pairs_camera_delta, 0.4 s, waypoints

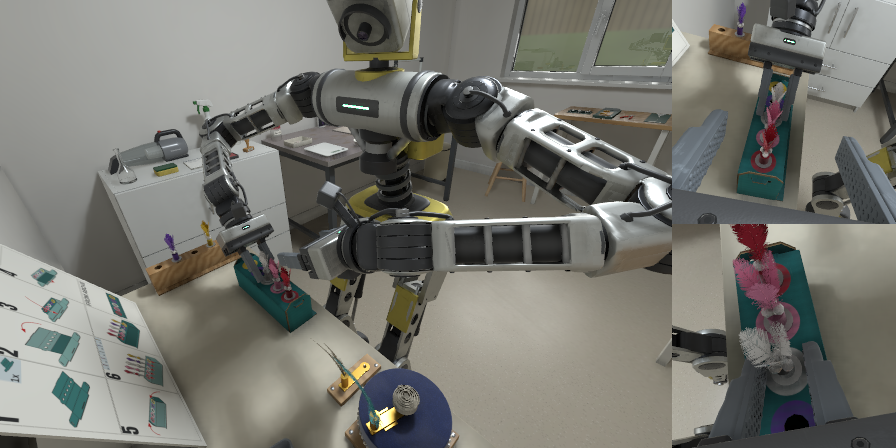R -154 108 686, 50 87 -5, -72 38 -58, 28. L -50 39 522, -62 6 79, 71 -38 59, 80. Base. Camera 1294, -4 -86 -50

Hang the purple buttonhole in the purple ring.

R: position x=-72 y=-52 z=+8 | L: position x=+0 y=+0 z=+0
